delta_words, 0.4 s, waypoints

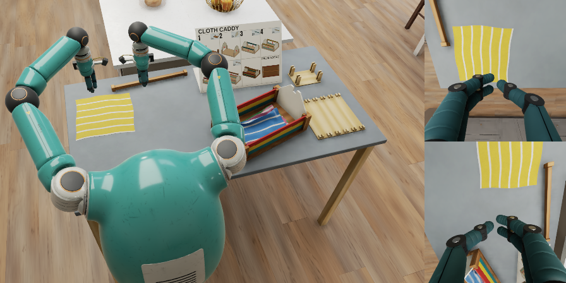R -227 999 1128, -2 100 3, -23 -3 97, 4, tips 0 -11 146, 12 10 147, -12 10 147. L -426 1002 1086, 0 100 3, 22 3 -97, 4, tips 0 11 146, 12 -10 146, -12 -10 147. Base. Camera 2090, 4 77 64, 100 -5 0

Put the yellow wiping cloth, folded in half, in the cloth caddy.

R near 1 close 1i500500500m500500500 L near 1 close 1t500500500i500500500m500500500 B502507500
